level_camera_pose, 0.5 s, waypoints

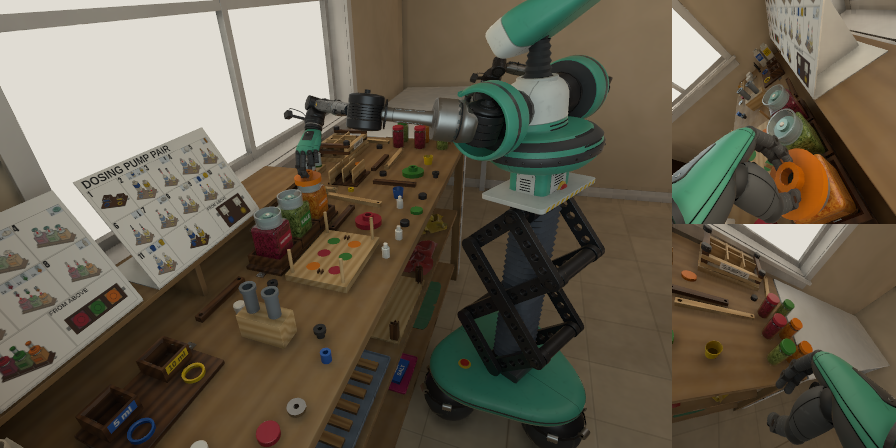R 525 462 1664, 1 100 0, -43 0 90, 32, tips 16 23 125, 23 70 126, 6 70 126, -10 40 66, -22 39 60. L -146 481 1245, -2 100 -1, 33 2 94, 30, tips 16 -23 124, 24 -68 125, 6 -67 125, -10 -43 55, -22 -42 51. Base. Camera 670, -5 48 87, 99 10 0
R631615666501600500457500590032t500500500i500500500m500500500r500500500l500500500 L463620561498600499533502594030t500500500i500500500m500500500r500500500l500500500 B500500500

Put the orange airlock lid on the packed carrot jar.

R631616666501600500457500590032l500500499 L463621561499600500578501562015t501478494i499512497m500510497l501500500
